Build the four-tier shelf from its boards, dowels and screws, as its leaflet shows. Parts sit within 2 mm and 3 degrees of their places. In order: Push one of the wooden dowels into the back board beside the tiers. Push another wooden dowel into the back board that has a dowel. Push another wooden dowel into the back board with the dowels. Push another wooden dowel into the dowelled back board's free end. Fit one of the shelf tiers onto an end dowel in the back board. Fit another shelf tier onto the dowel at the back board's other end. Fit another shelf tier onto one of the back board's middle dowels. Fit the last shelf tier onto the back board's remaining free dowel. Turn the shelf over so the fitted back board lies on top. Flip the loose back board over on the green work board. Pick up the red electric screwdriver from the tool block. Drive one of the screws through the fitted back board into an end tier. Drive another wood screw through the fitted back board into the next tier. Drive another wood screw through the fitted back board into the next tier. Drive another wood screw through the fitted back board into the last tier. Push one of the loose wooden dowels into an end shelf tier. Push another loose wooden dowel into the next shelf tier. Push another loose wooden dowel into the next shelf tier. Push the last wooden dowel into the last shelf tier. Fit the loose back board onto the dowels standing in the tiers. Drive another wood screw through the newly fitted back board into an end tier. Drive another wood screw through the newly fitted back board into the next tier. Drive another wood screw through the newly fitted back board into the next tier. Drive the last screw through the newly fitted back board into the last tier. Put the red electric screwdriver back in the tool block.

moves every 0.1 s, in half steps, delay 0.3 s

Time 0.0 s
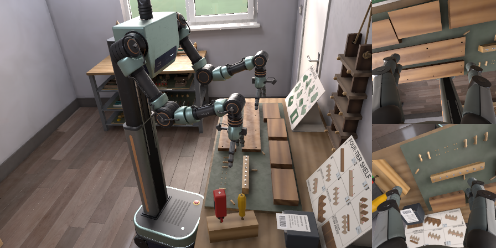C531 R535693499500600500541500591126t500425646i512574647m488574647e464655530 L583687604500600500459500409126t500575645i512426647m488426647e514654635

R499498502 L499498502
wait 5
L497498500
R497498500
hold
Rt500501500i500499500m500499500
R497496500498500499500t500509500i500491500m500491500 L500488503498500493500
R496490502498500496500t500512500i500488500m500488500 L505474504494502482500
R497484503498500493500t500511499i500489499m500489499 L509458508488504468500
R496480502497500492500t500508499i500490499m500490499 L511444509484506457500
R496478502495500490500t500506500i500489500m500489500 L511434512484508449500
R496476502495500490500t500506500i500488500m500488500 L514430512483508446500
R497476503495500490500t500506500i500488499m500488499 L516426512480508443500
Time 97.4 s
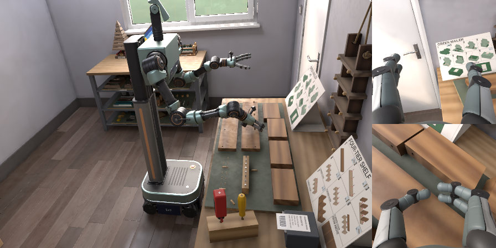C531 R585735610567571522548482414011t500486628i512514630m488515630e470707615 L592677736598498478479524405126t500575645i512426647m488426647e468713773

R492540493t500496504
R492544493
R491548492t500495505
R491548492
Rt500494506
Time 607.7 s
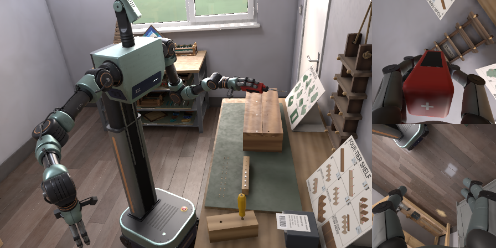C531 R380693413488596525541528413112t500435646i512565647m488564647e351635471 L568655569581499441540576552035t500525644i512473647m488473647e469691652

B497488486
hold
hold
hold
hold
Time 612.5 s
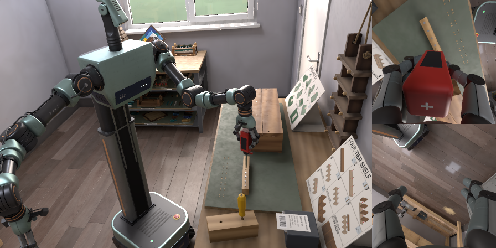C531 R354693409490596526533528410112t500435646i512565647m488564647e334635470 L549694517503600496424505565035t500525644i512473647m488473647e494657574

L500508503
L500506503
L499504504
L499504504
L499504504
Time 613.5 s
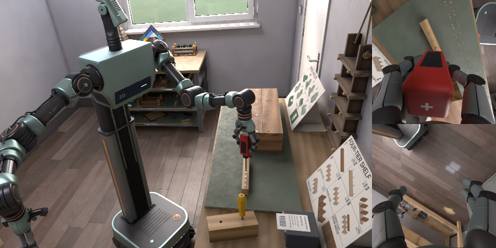C531 R354693409490596526533528410112t500435646i512565647m488564647e334635470 L549698515503600495424506565035t500525644i512473647m488473647e493658574

L500498503
L499494504
L500494503
L502494501
L502494504
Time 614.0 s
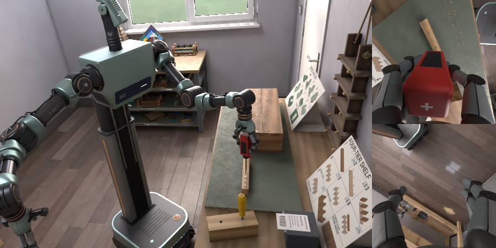C531 R354693409490596526533528410112t500435646i512565647m488564647e334635470 L549698515503600495424505565035t500525644i512473647m488473647e493658574

L499494507
hold
L496494505
L495496503
L493496502
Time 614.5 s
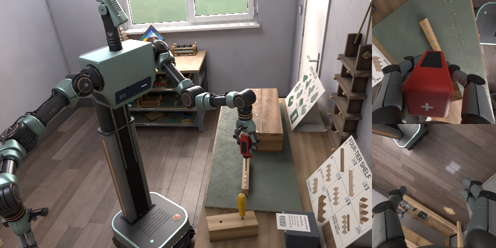C531 R354693409490596526533528410112t500435646i512565647m488564647e334635470 L549698516503600495424505565035t500525644i512473647m488473647e493658574

L497496500
hold
L502496501
L502496501
L503494503
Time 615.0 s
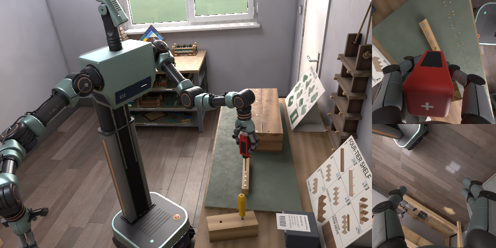C531 R354693409490596526533528410112t500435646i512565647m488564647e334635470 L548698515503600495424505565035t500525644i512473647m488473647e493658574

hold
L500498506
L498500506
L496502505
L496502505
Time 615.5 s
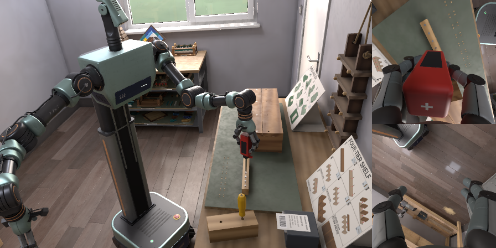C531 R354693409490596526533528410112t500435646i512565647m488564647e334635470 L549698515503600495424505565035t500525644i512473647m488473647e494658574

hold
L499502504
hold
hold
L500494503
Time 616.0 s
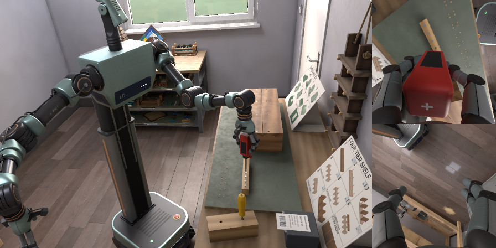C531 R354693409490596526533528410112t500435646i512565647m488564647e334635470 L549698515503600495424506565035t500525644i512473647m488473647e493658574

L499486504
L500476503
L500466503
L497462503
L497464503
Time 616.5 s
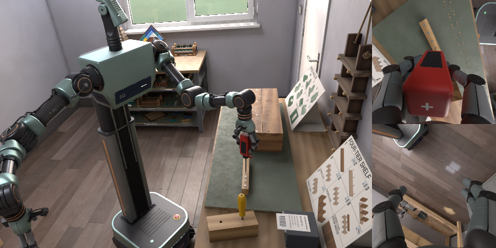C531 R354693409490596526533528410112t500435646i512565647m488564647e334635470 L549697515503600495424505565035t500525644i512473647m488473647e493658574

L499464504
L502462501
L510466495
L518466489498500499500
L524446484492500493500
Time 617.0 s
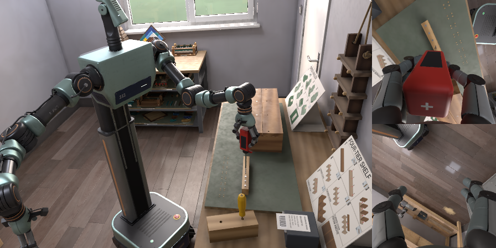C531 R354693409490596526533528410112t500435646i512565647m488564647e334635470 L549689515503600495424505565035t500525644i512473647m488473647e495655573

L526424483486500485500
L516416490481500479500
L503428500481500476500
L496448505484500481500
L498462506488500487500
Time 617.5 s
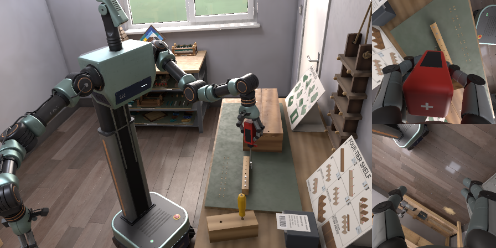C531 R354693409490596526533528410112t500435646i512565647m488564647e334635470 L554676511510599489425514564035t500525644i512473647m488473647e497649571

L499478504494500492500
hold
L500496503
hold
B500501501
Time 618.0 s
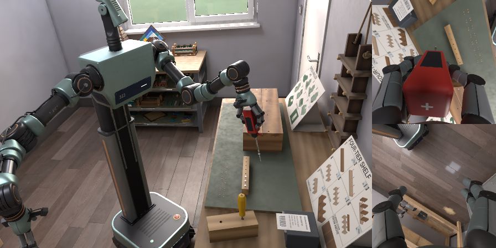C531 R354693409490596526533528410112t500435646i512565647m488564647e334635470 L554666511522595479428531562035t500525644i512473647m488473647e494653571

B500509509
B501523523
B501539538
B500552550
B499557555
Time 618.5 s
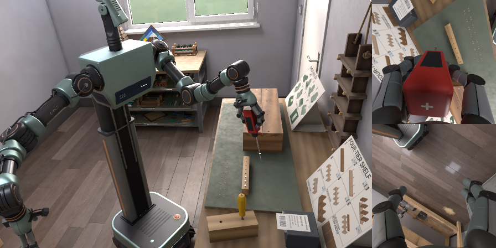C531 R358694409490596526535528410112t500435646i512565647m488564647e339635471 L556665514523595480427531561035t500525644i512473647m488473647e497653576

B499556555
B500547547
B500534534
B500518518
hold
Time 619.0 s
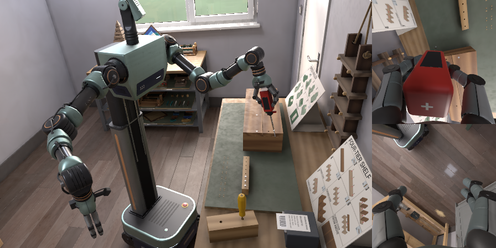C531 R409692428484596523550528418112t500435646i512565647m488564647e379634483 L587667567525595483417530547035t500525644i512473647m488473647e515653616

hold
hold
hold
hold
hold
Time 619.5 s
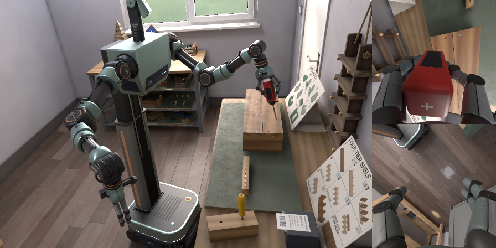C531 R419694431484596523554528420112t500435646i512565647m488564647e385635486 L589666577527595485415531543035t500525644i512473647m488473647e517653622

hold
hold
hold
hold
L514486523501500498500
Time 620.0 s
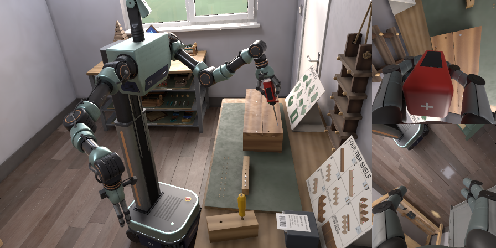C531 R420693432484596523554528420112t500435646i512565647m488564647e385635486 L590666579527595485415531543035t500525644i512473647m488473647e517653622

L532476546503502497500
L546468569505502497500
L553468583507502498500
L560470599508502499500
L559480609509502502500
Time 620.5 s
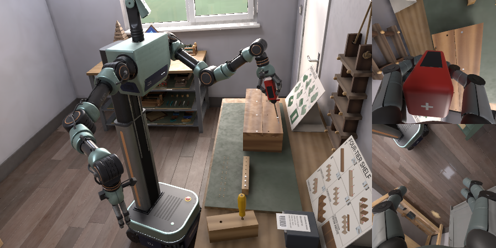C531 R419693432484596523554528420112t500435646i512565647m488564647e385635486 L594663583528595486416531544035t500525644i512473647m488473647e521651626

L552492617509502505500
L547502620509500508500
L540506619508500509500
L536504621508500509500
L530500624508500509500
